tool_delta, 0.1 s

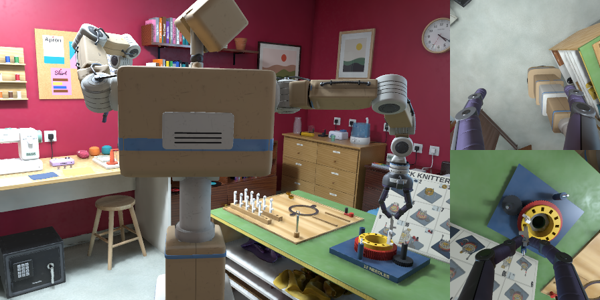R 580 435 1188, -1 100 0, -92 -1 38, 7, tips 0 -12 146, 0 12 146. L -416 174 1523, 0 100 0, 99 0 12, 126, tips 0 75 146, 0 -74 147. Base. Camera 1380, 0 19 98, 100 -2 0

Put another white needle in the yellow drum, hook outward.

R500498511501500500493t500512494i500481491 L501500500 B500500500
